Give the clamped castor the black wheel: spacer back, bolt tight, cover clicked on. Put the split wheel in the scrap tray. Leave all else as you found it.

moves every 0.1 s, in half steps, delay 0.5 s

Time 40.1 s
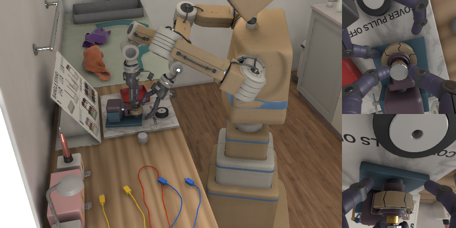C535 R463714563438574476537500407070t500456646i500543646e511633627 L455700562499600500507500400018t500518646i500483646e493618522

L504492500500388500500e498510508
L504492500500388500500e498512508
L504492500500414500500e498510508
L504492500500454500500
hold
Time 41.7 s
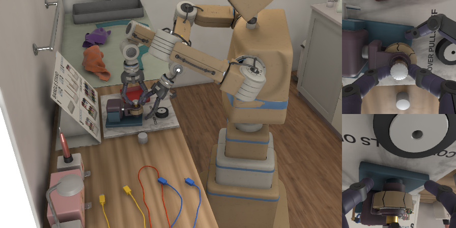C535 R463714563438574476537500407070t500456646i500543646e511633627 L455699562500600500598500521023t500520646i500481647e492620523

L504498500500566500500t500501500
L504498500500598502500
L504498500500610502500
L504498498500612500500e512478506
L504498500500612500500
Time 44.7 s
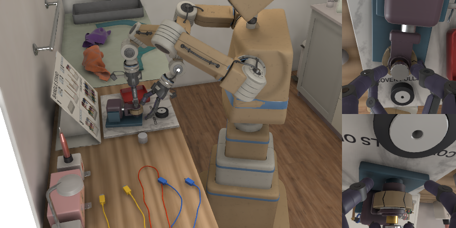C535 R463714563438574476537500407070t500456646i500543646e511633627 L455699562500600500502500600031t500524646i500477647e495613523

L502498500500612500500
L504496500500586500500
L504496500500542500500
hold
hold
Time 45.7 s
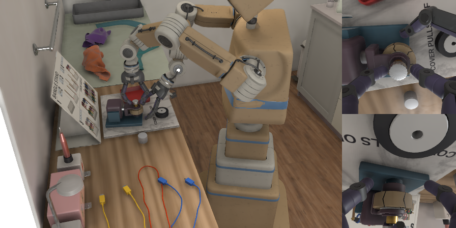C535 R463714563438574476537500407070t500456646i500543646e511633627 L455700562500600500600500504031t500524646i500477647e498609525

Lt500495500i500506500
Lt500497499i500506498
Lt500490496i500517493
Lt500483492i500526487
L502496500500476500500t500484493i500525488
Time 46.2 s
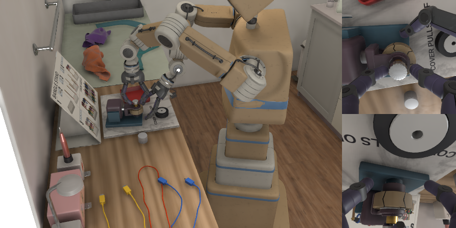C535 R463714563438574476537500407070t500456646i500543646e511633627 L455700562500600500600500504024t500520646i500480647e498609524

L502494502500434500500t500483493i500527488
L502492502500402500500t500480491i500530485
L502492500500392500500t500478490i500533483
L502492500500388502500t500476488i500535480
L502492500500386502500t500474487i500536479
L502492500500390500500t500475488i500535481
L502492500500388500500t500476488
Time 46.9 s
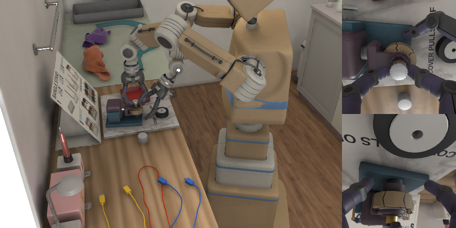C535 R463714563438574476537500407070t500456646i500543646e511633627 L455700562500600500594500534019t500518645i500483646e497611524

L502492500500390500500
L504492500500390500500t500477489i500534482
L504492500500390500500t500478489i500533482e496514506
L504492500500390500500t500478490i500532483e502500506
L504492500500388500500t500479490i500531484e502500506
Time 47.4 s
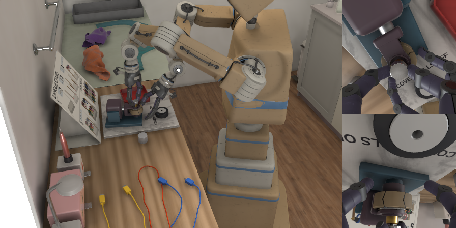C535 R463714563438574476537500407070t500456646i500543646e511633627 L455700562500600500521500598018t500517645i500483646e494616523

L506492500500390500500e502500508
L506492500500390500500i500530484e502500506
L506492500500390500500i500530485e502500508
L504498500500388500500e500506508
L504500500500388498500e500506508
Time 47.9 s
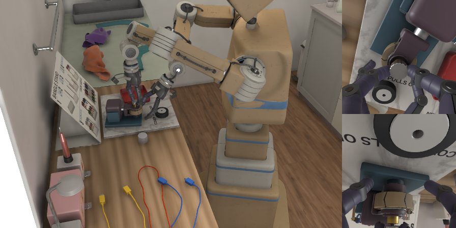C535 R463714563438574476537500407070t500456646i500543646e511633627 L455699562500600500428500570018t500518645i500483646e493618522

L506498500500388498500e500506506
L506498500500388500500e500504506
L506498500500388500500e500506506
L506498500500390500500e500506506
L506498500500390498500e500508506
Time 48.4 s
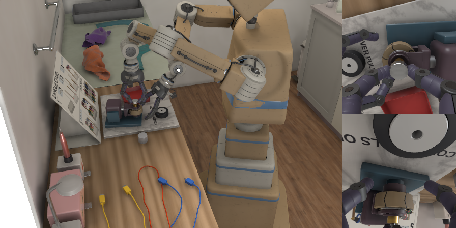C535 R463714563438574476537500407070t500456646i500543646e511633627 L454699562499600500403499477018t500517645i500483646e493618523

L506498500502390498500e500504506
L506498500500388500500e500504504
L504498500500388500500e500504506
L504498500500388500500e500504506
L504498500500386500500e502500504
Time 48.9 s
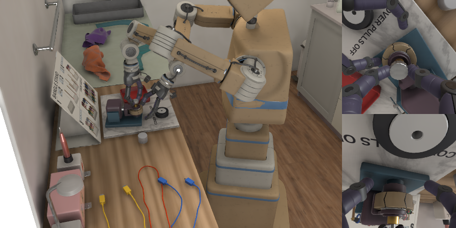C535 R463714563438574476537500407070t500456646i500543646e511633627 L455699562499600500467500406018t500517645i500483646e493618523

L504496500500388500500
L504496500500388500500e498510504
L504498500500390500500
L504498500500388500500e496514504
L504498500500412500500
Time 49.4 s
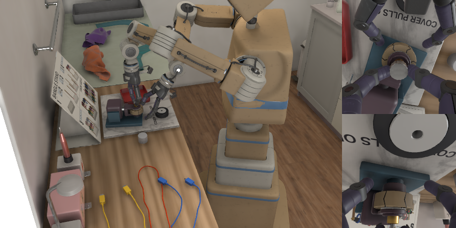C535 R463714563438574476537500407070t500456646i500543646e511633627 L455699562500600500562500422018t500517645i500483646e493617523

L504496500500454500500
hold
hold
hold
hold
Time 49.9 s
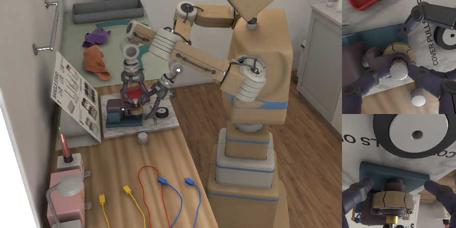C535 R463714563438574476537500407070t500456646i500543646e511633627 L455699562500600500600500510018t500517645i500483646e492620523

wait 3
L506490500
R502496502 L506482500
R502486502 L504478500
R500476500 L504476500
R494472500e504482500 L504476500e510484506
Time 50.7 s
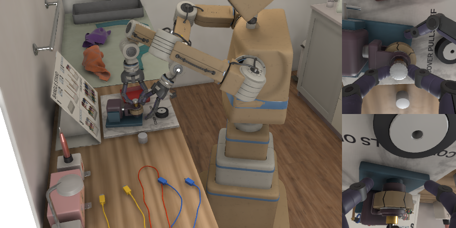C535 R463714563438574476537500407070t500456646i500543646e511633627 L455699562500600500598500520018t500517645i500483646e492620523

R488474498 L504476500
R482482498 L504478500
R480488499 L504480500
R480494499 L504488500
R484496498
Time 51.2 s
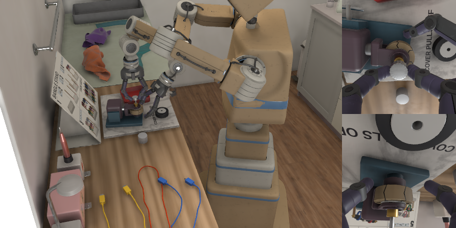C535 R462710563438574476537500407070t500456646i500543646e511631627 L455694562500600500598500520018t500517645i500483646e493617524

R492498498
R498496500
hold
hold
Rt500506500i500494500
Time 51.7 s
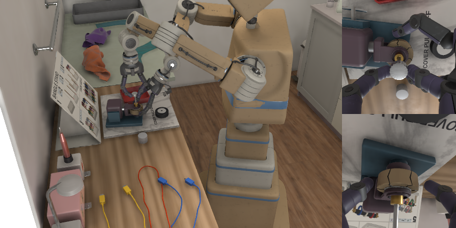C535 R456708563438575476537500407070t500456646i500543646e511630627 L455690562500600500598500520018t500517645i500483646e495615525

Rt500512500i500488500
Ri500488500
Rt500503499i500495500
Rt500506498i500489498
Rt500513496i500479495
R504498500t500516496i500475494
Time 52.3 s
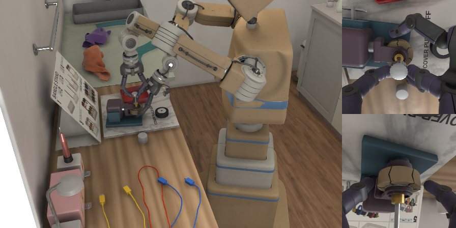C535 R456708563438574476537500407060t500462646i500539646e511630627 L455690562500600500598500520018t500517645i500483646e495615525

R516498502t500518496i500474493
R528498501
R538496503
R544496503
R548498503
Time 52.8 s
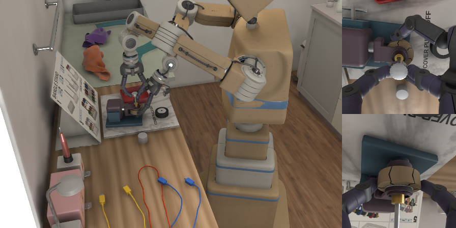C535 R456708563438574476537500407053t500465645i500535646e511630627 L455690562500600500598500520018t500517645i500483646e495615525

R550498505e504488500
R544496513500494500500
R533496527500488500500
R501494546502478498500 L504496500
R472494561502468498500
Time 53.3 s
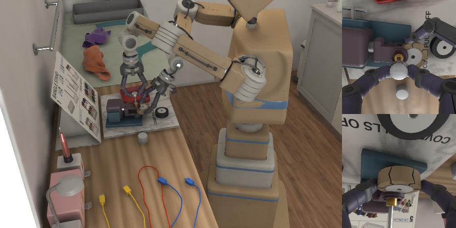C535 R465708563438574476537500407052t500466645i500534646e511629627 L455690562500600500598500520018t500517645i500483646e495615525

R456492567502464498500 L504498500
R454492569500462498500
R454490569500462500500
R454490567500462500500e520508575
R452490567502462500500
